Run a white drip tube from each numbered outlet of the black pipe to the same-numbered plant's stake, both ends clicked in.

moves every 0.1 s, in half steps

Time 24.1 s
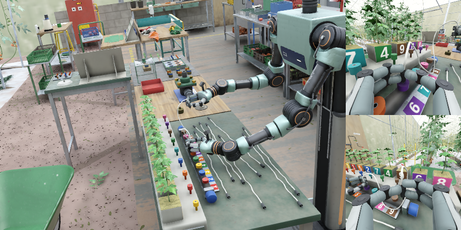C523 R500670671418514444444500583002t500489629i512506630m488509630e626661718 L496693611424506565565502576002t500511629i512493631m488490631e613656579

L509536494497500495500
L510540491
L508534492
R497500497 L508532492
L507522494499500496500
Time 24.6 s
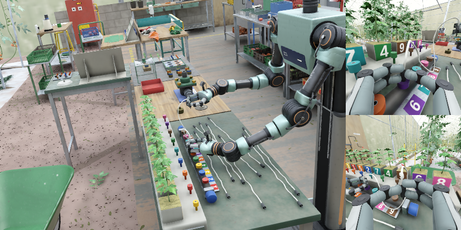C523 R501670672418514444444500583002t500489629i512506630m488509630e626661718 L496694611424507565565503576002t500511630i512493631m488490631e611656579

L506510499502500500500
L504500499504500501500
L502494501
hold
L504494501
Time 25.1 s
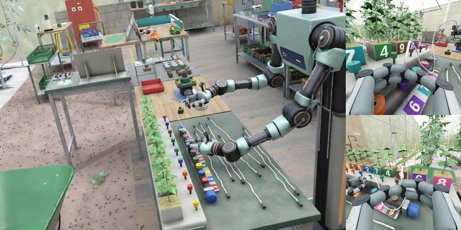C523 R500670671418514444444500583002t500489629i512506630m488509630e626661718 L496694611424506565565501576002t500510629i512494631m488490631e613657579

L504494501502500501500t500480485i500517489m500518489
Lt500482487i500516490m500516490
Lt500480485i500517489m500518489
Lt500480484i500518488m500518488
Lt500486489i500512492m500513492
L502496501t500498497i500499497m500502497
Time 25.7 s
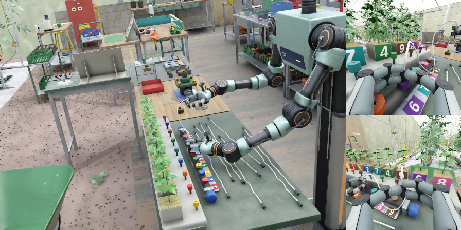C523 R500670671418514444444500583002t500489629i512506630m488509630e626661718 L497694611424506565565501576002t500510629i512493631m488490631e613657579

Lt500508500i500490499m500494499
Lt500509501i500489499m500492499
Lt500509501i500489500m500492500
L505498497t500504500i500495500m500496500
R500498498 L517490486t500501500i500499501
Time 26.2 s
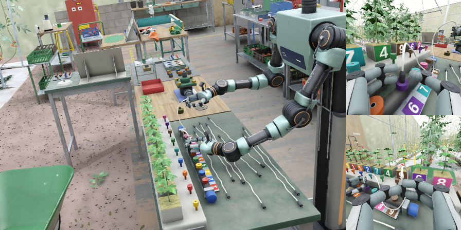C523 R500670671418514444444500583002t500489629i512506630m488509630e626661718 L497693611424505565565501576021t500520630i512481630m488481630e613656579

R496498499499502502500 L536480472m500501500
R489496497499502504500 L561470456498500499500t500499500
R480494495499502504500 L581466445493500498500
R472494495499502504500 L590466441485502491500
R464496495 L594468440478504485500
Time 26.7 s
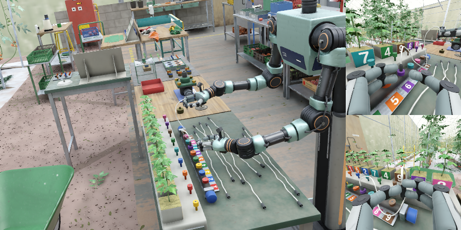C523 R495670671417511445445499583002t500489629i512506630m488510630e623661716 L513687599425512565566503575020t500519629i512482631m488482630e634663574

R455500495499502502500 L598468437471504482500
R451502494499504502500 L600470436469504483500
R447504493499504504500 L606470437469506481500
R444506491499502504500 L608472436468506479500
R444514489499502504500 L603476440466506480500
